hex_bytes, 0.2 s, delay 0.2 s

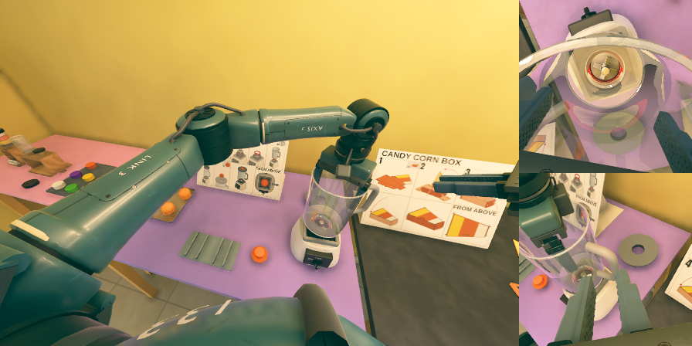R 357 229 240, -45 59 67, 83 -1 57, 21. L 201 343 324, -1 100 0, -71 -1 70, 97. Base. Head 15 40. Camera 607, 0 64 77, 100 0 0

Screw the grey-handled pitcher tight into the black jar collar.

800800800800800800CFC8038057FE80580A7F434C800800800800800
